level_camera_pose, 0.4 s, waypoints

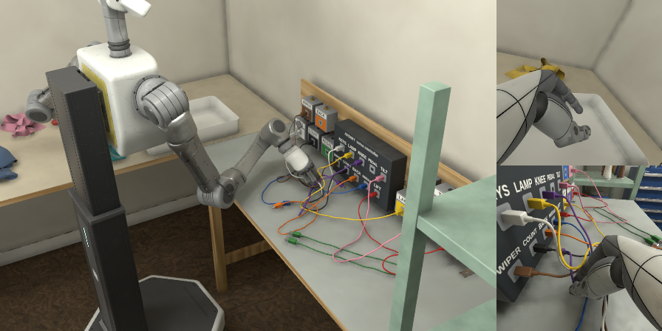R 203 1074 1676, 50 85 17, 31 0 -95, 0, tips 17 42 136, 18 58 136, 7 47 80, -11 44 71. L -364 936 2120, 82 51 27, 31 0 -95, 13, tips 15 -30 134, 16 -71 135, 7 -47 80, -11 -43 71. Base. Camera 1916, -2 52 86, 100 4 0
R551768669550585517531500405000t500500500i500500500m500500500r500500500 L409734780582551527531500405013t500500500i500500500m500500500r500500500 B500500500

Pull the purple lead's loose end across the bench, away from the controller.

Rt503524490i504475490m500500495r500500495 Li500501500m499500500r500500499
